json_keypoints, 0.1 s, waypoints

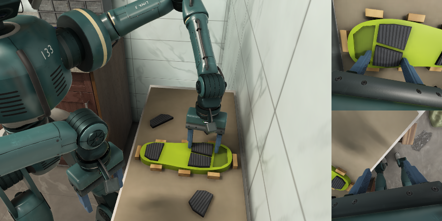R 389 -23 121, 0 0 -100, -3 -100 0, 77. L 440 308 50, 5 -10 -99, -89 -46 0, 70. Base. Camera 745 -205 683, -51 57 -64, 75 66 -1
{"right": {"points": [388.8, -23.8, 240.7, 390.0, 25.4, 121.0, 387.2, -71.8, 120.5]}, "left": {"points": [433.2, 319.5, 169.5, 399.7, 287.4, 50.0, 479.8, 328.6, 50.4]}, "base": [0.0, 0.0, 0.000]}

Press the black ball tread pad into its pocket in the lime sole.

{"right": {"points": [387.8, -24.2, 241.2, 389.0, 25.1, 121.6, 386.8, -72.1, 120.9]}, "left": {"points": [431.9, 318.5, 171.1, 398.1, 286.7, 51.5, 478.2, 328.6, 51.9]}, "base": [-0.2, 0.1, 0.001]}
